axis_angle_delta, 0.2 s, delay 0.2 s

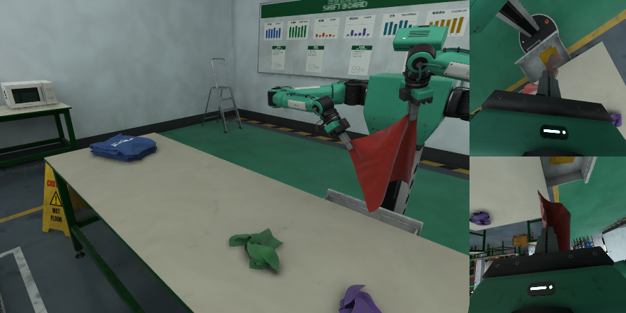R 470 -80 1084, 4 70 -71, -100 5 0, 2. L 453 105 1240, -37 1 -93, 67 70 -25, 2. Base. Camera 1563 297 1459, -67 -64 -37, -69 72 0

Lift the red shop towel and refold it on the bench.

right position: -1.3 -1.2 0.9; rotation: -0.99 0.05 0.15 11.6; gripper: 0.5
left position: -1.1 1.7 -3.0; rotation: -0.32 -0.45 -0.84 16.1; gripper: 0.4
base: 0.0 0.0 0.0
